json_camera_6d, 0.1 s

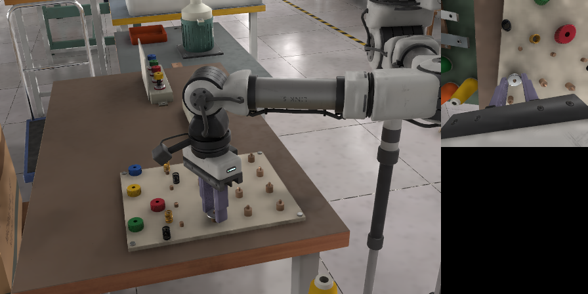R -10 111 886, 5 89 46, -58 -35 73, 29. Base. Camera 527, -4 -89 -46
{"arm": {"position": [-0.010, 0.111, 0.886], "rotation": [-0.811, 0.306, -0.498, -0.583, -0.349, 0.734], "gripper": 0.029}, "base": [0.000, 0.000, 0.000]}

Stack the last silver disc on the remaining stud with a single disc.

{"arm": {"position": [-0.010, 0.111, 0.887], "rotation": [-0.811, 0.306, -0.499, -0.583, -0.349, 0.734], "gripper": 0.021}, "base": [0.000, 0.000, 0.000]}
